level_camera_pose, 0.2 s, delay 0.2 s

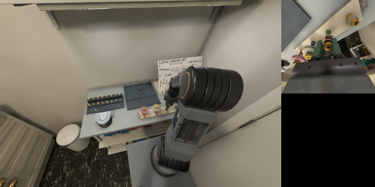R 210 562 410, 0 100 0, 97 0 -26, 26. Base. Camera 664, 0 75 67, 100 0 0
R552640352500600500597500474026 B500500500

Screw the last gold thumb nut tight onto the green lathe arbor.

R553641352500600500542500409000
